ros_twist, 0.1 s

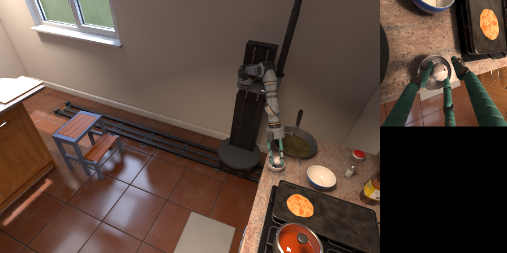R 690 331 75, 44 37 -82, 62 53 57, 53. Base. Camera 1732 255 1131, -68 -32 -66, -43 91 0

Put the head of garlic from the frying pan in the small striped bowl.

twist: {linear: {x: 0.010, y: 0.000, z: -0.071}, angular: {x: 0.00, y: 0.00, z: 0.00}}
gripper: {position: 0.038}
cmd_vel: {linear: {x: 0.000, y: 0.000}, angular: {z: 0.00}}
